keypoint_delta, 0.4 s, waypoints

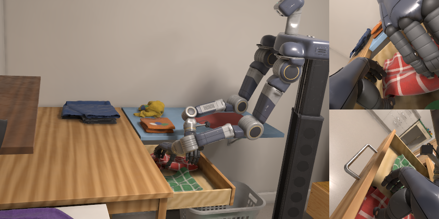R 201 725 1703, -9 99 -8, 28 -5 -96, 50, tips 15 14 124, 21 79 125, 4 79 125, -13 80 122, -28 82 109. L 62 725 1662, -30 93 23, 40 34 -85, 50, tips 15 -14 124, 21 -79 125, 4 -80 125, -12 -80 122, -28 -82 109. Base. Camera 1493, 2 27 96, 100 -9 0

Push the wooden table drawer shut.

R500405489496497518498505509t500500500i500500500m500500500r500500500l499499500 L493401516510497463509521459t500500500i500499500m500500500r500500500l499501500 B500500500
